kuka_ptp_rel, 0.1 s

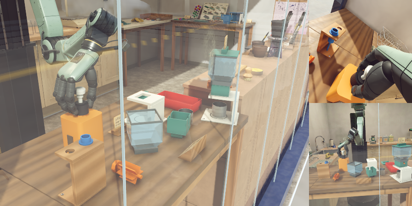R joints 22 15 104 -40 -110 67, 486 -299 148, 0 0 -100, -29 -96 0, 39, tips 19 26 149, 27 84 150, 5 84 150, -16 81 146. Torso joints 821. Camera 1003 -984 490, -35 86 -37, 92 38 1

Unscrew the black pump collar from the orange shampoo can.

GRIP(21.3)
SET_thumb({thumb_x 1.9, thumb_y 20.4, thumb_z -6.0})
SET_index({index_x 0.0, index_y -10.3, index_z -3.3})
SET_middle({middle_x 0.0, middle_y -5.3, middle_z -1.9})
